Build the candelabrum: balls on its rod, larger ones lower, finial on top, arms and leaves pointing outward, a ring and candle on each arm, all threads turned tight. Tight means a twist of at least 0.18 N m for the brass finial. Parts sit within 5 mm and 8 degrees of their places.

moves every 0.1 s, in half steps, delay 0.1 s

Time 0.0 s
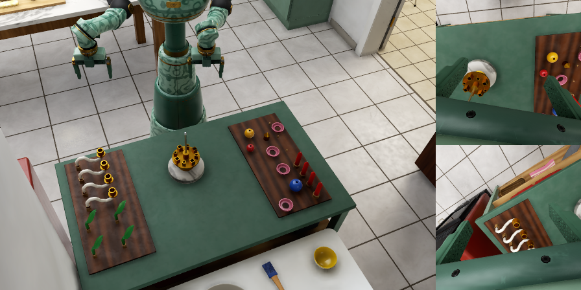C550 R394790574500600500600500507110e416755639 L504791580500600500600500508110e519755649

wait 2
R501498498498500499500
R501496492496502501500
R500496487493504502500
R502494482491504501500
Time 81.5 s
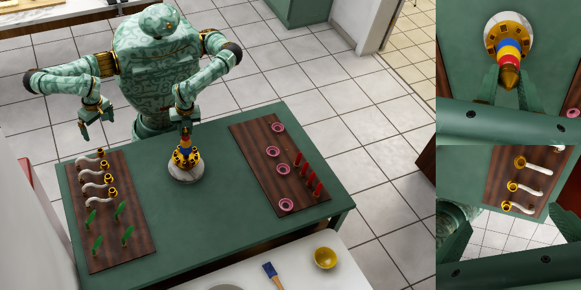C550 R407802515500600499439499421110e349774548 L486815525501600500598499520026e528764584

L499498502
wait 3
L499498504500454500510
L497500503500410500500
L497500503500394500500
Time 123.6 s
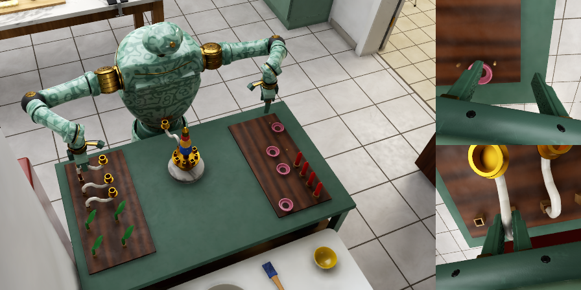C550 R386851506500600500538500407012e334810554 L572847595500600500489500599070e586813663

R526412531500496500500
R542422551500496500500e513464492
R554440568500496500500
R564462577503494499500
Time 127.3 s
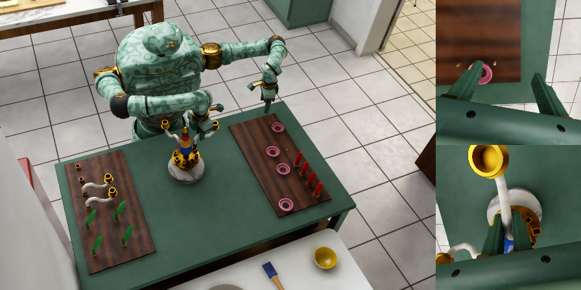C550 R501834536502600502561501421012e428787532 L572847595500600500489500599070e586813663

R499508502
R499508502
R499508502
R499510502
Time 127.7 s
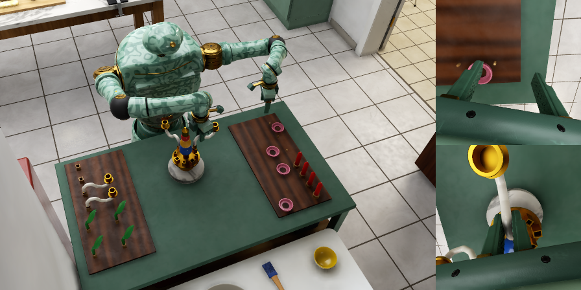C550 R501836536502600502561501421012e428788531 L572847595500600500489500599070e586813663

R500512500
R500510500
R500508500
R500508500
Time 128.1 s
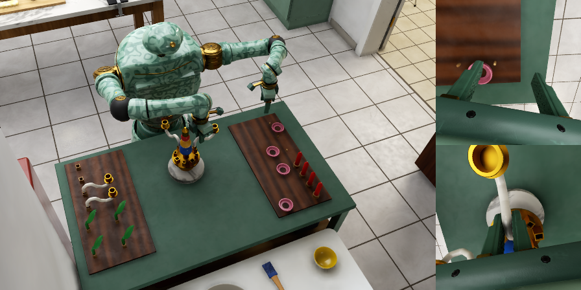C550 R501839536501600502561501421012e428789531 L572847595500600500489500599070e586813663

R502508501
R502508501
R502508501
hold
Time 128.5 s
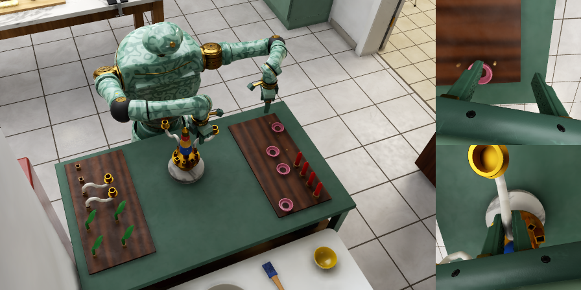C550 R501841536501600502561501421012e428790530 L572847595500600500489500599070e586813663

hold
hold
R500500500501500498516
hold
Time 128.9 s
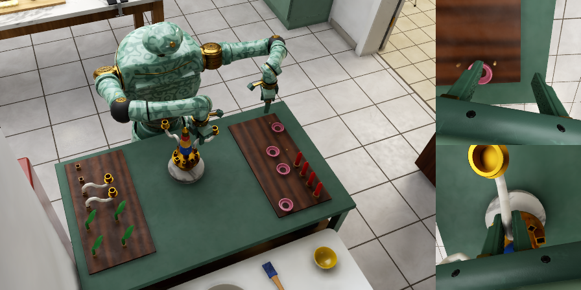C550 R501841536501600502561501421014e428791530 L572847595500600500489500599070e586813663

hold
R499498502
hold
hold
hold
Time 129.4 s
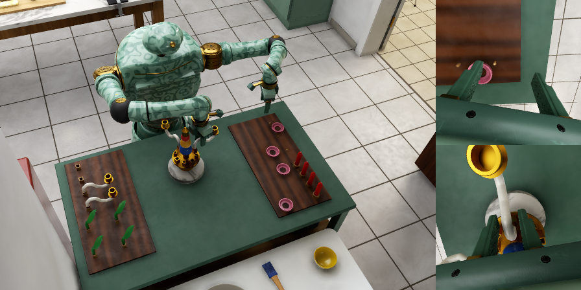C550 R501842536502600502561501421028e428791530 L572847595500600500489500599070e586813663

hold
R503486503
R508466507
R512442514498500499510
R512420523
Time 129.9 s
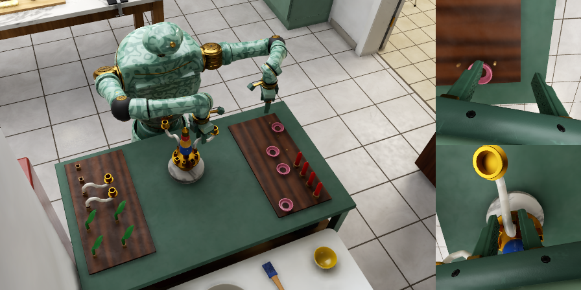C550 R502837537502600502561501421028e429789531 L572847595500600500489500599070e586813663

R493414529500502500500
R462426532500504500500
R431452531500506500500e442474490
R412482526499506502500e424498474
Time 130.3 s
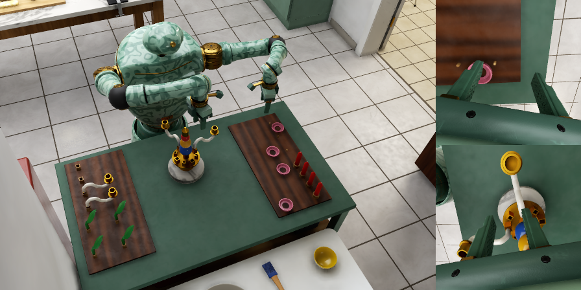C550 R498820543503600501559500419038e427779536 L573847595500600500489500599070e586813663

R400504518501506503500e417506471
R398514510501506503500e406514472
R397518501501506503500
R396520490501506503500
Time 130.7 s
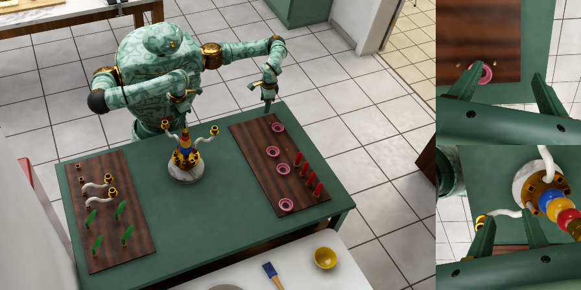C550 R477821546502600501556499417038e409779530 L572847595500600500489500599070e586813663

R397518482501506503500
R398518476501506503500
R400520470499506502500
R404520465499506502500
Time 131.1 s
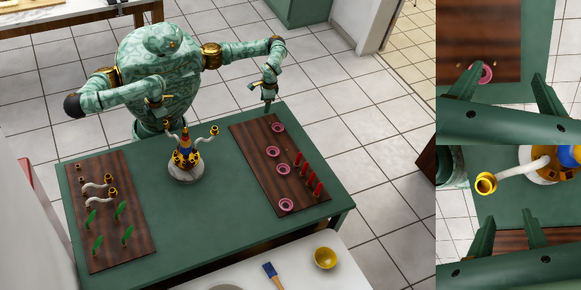C550 R455825541502600501552500414038e387784528 L572847595500600500489500599070e586813663

R406520459499506502500
R407518456501506503500
R408518454501506503500
R411520451499506502500
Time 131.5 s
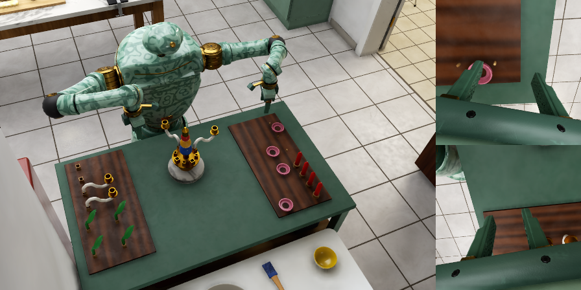C550 R435829532502600501548500412038e366789532 L572847595500600500489500599070e586813663

R413520443499506502500
R419520438499506502500
R423520431499506502500
R429518425497506503500
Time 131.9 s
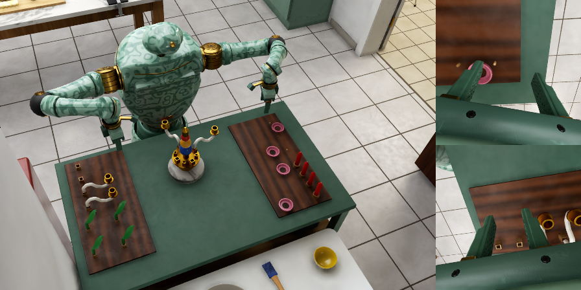C550 R419833522502600501544500410038e351795540 L572847595500600500489500599070e586813663

R436518419499506504500
R443522415499506502500
R451534417497506501500
R457552425
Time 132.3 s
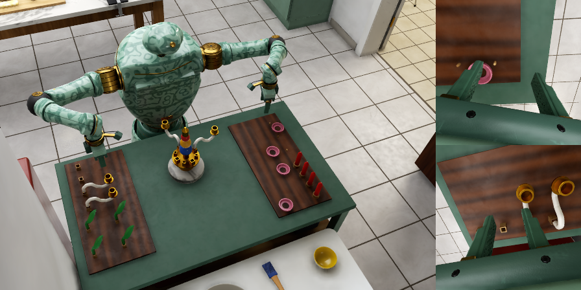C550 R404838502501600501540500408038e346799543 L572847595500600500489500599070e586813663

R467558445497502501500
R482552471499502502500
R493536489
R497516497
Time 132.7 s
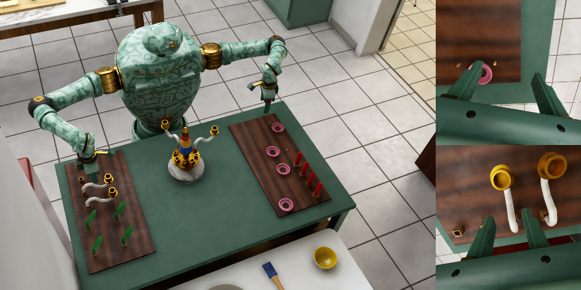C550 R398849492500600501538501407038e347803541 L572847595500600500489500599070e586813663

hold
hold
hold
R487510496
R473524491
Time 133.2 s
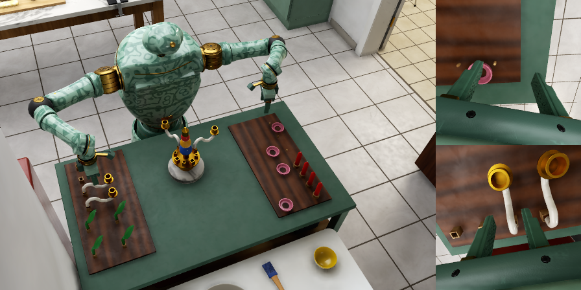C550 R398850492500600500538500407038e346804541 L572847595500600500489500599070e586813663

R471534491
R480538491498502499500
R489536496
R494530500
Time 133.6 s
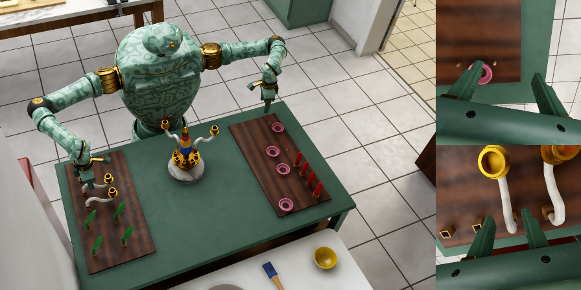C550 R393857490500600500538500407038e344807543 L572847595500600500489500599070e586813663

R497516501
hold
hold
R500498500500500500472
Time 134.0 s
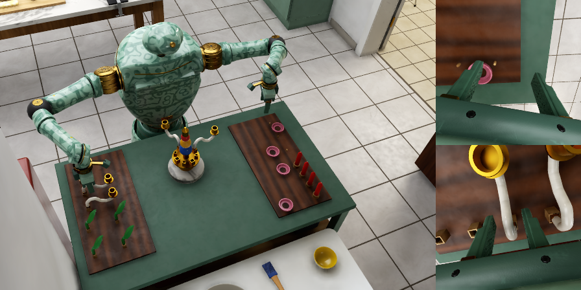C550 R392861490500600500537500407038e344808543 L572847595500600500489500599070e586813663

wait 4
R499500502500500500497
hold
hold
R499496502
R499482502
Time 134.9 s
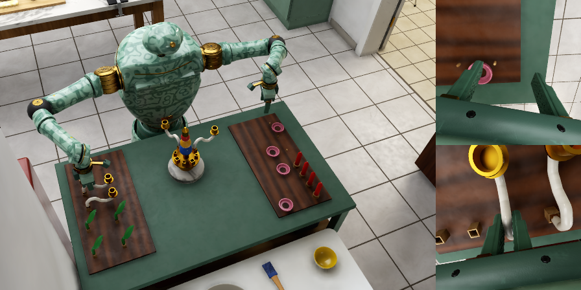C550 R392861490500600500537500407013e344808543 L572847595500600500489500599070e586813663

R500464500500500500490
R500458500
R500464500
R500478500
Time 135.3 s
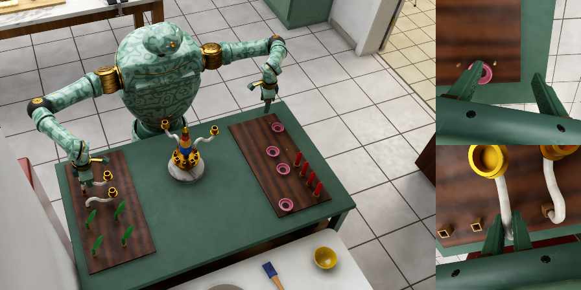C550 R392855490500600500537500407012e344806543 L572847595500600500489500599070e586813663

hold
R499498502
hold
R499494502
R504474501
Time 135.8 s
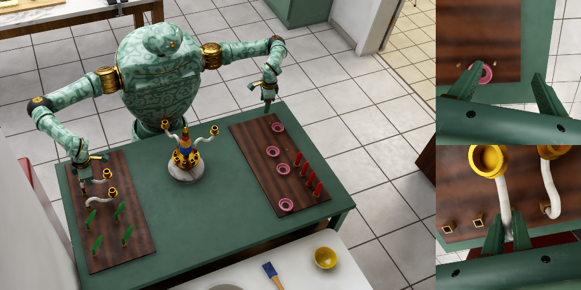C550 R392852490500600500537500407012e344805543 L572847595500600500489500599070e586813663

R512452502500504500500
R538438506500514500500
R564438510500524500500e539460477
R586452515500530500500
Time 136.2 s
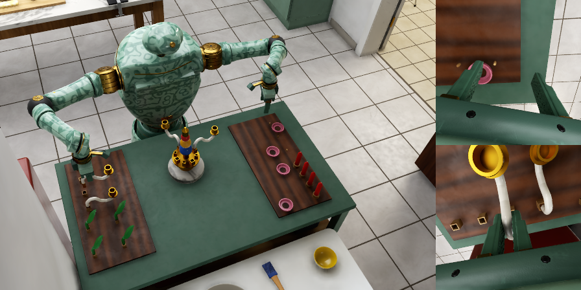C550 R395845490500600500535500406012e347802541 L572847595500600500489500599070e586813663

R598466516500534500500
R602476516501536498500
R602480516499536497500
R604480516499536497500
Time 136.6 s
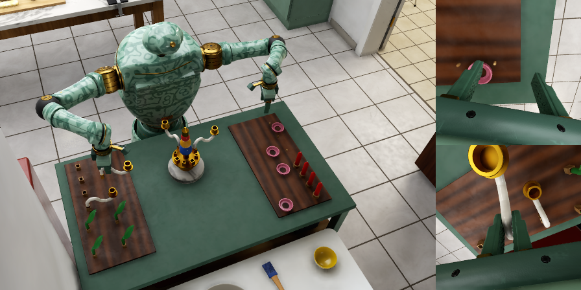C550 R417835493500600500508500400012e359795534 L572847595500600500489500599070e586813663

R604480516499536497500
R604480516499538497500
R604478516499538497500
R604478516499536497500
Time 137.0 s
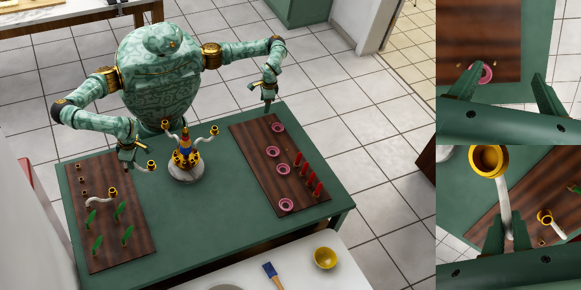C550 R439831497500600500480500402012e376792527 L572847595500600500489500599070e586813663

R603480514499536497500
R605480514499536497500
R602480516498536499500
R602480516498536499500
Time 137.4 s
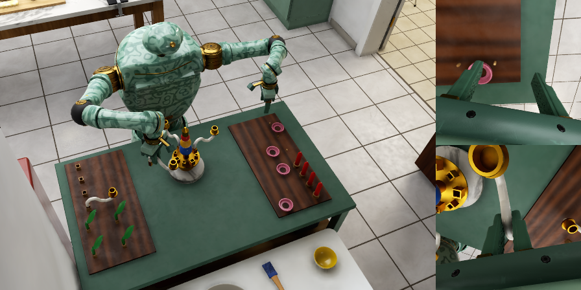C550 R462827500501600500454500411012e396789525 L572847595500600500489500599070e586813663

R605478514497536497500
R603480514497536497500
R601486518497536497500
R584514525496528499500
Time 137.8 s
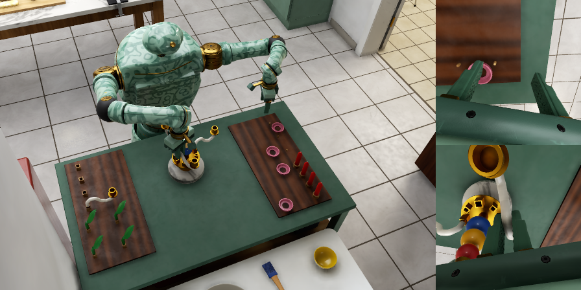C550 R485823503501600499432500427012e419787529 L572847595500600500489500599070e586813663

R564542531498520499500
R530550524499510497500
R503544518
R491524508e487524483
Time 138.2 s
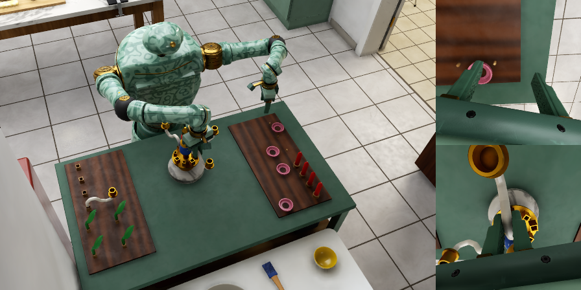C550 R499830509500600498421499439012e431791532 L573847595500600500489500599070e586813663

hold
hold
R499498502
hold
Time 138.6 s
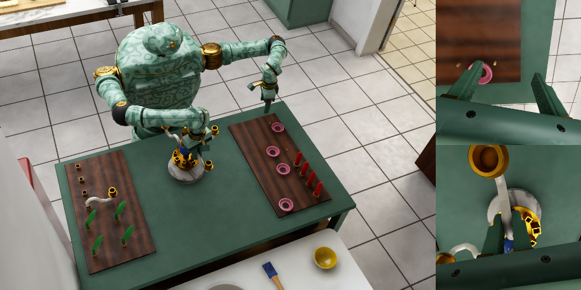C550 R498833510501600498421500439012e429794529 L573847595500600500489500599070e586813663

R499500502500502500500
R497502501
R496504501500502500500
R496506501501504498500
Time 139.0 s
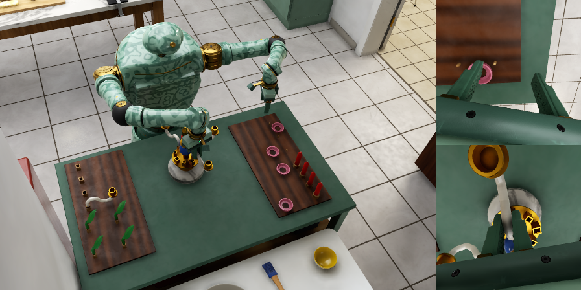C550 R498833510501600498420500439012e429794529 L573847595500600500489500599070e586813663

R496508501
R496508501
R497508501
R499508502
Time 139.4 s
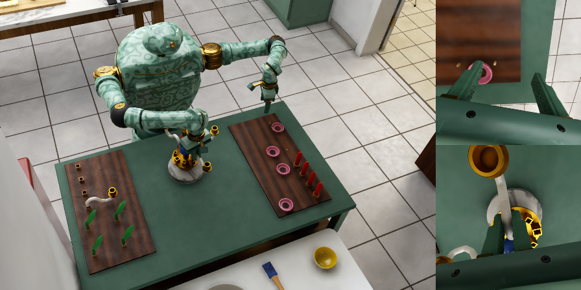C550 R497835510502600498419500441012e428796528 L572847595500600500489500599070e586813663

R499510502
R500510500500500500500
R498510499
R498510499
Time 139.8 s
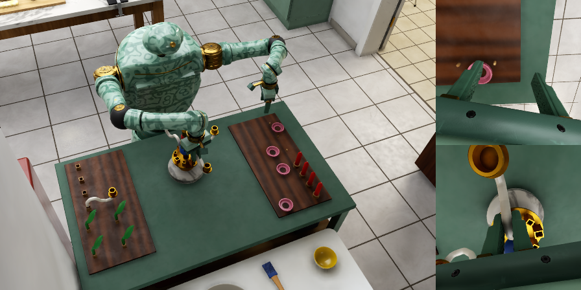C550 R497838510502600499419501441012e427797528 L572847595500600500489500599070e586813663

R498510499
R498510499
R498510499
R498510499
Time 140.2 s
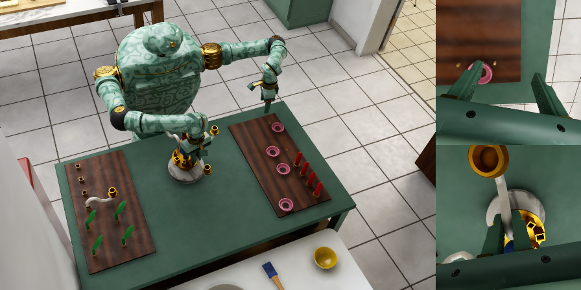C550 R497840510502600499419501441012e427799527 L572847595500600500489500599070e586813663

R498508499
hold
hold
R500498500500500500500
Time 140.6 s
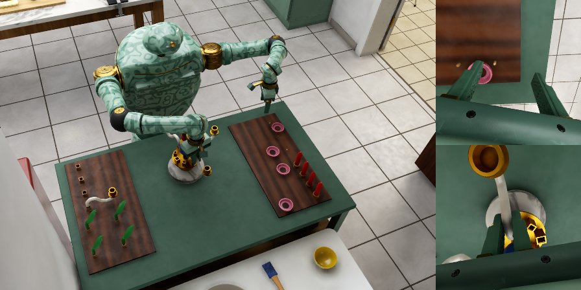C550 R497841510502600499419501441012e427800527 L572847595500600500489500599070e586813663

hold
hold
hold
R497498501498500499516
hold
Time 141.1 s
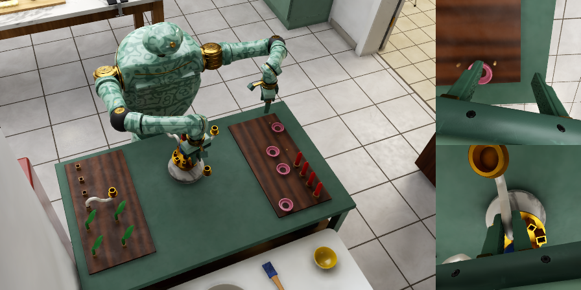C550 R497841510502600499419501441012e427800527 L572847595500600500489500599070e586813663

R498500499500500500500
R500500500
hold
R499498502
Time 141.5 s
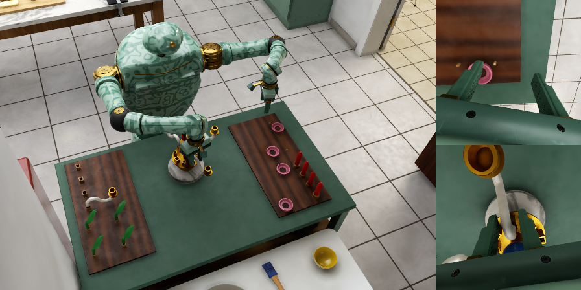C550 R497842510502600499419501441028e427800527 L572847595500600500489500599070e586813663

hold
hold
R501490498
R505470491
R503446484499498502510
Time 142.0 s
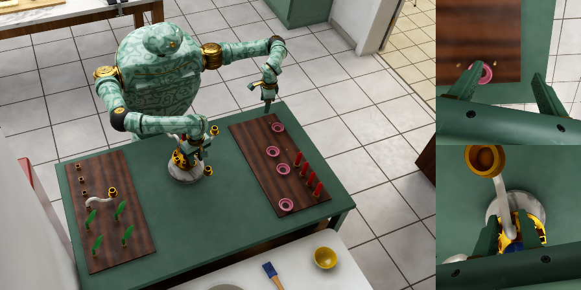C550 R497841510502600499419501441028e427799527 L572847595500600500489500599070e586813663

R491424474499490502500
R469422467500482500500
R437442467500472500500
R412468468500466500500
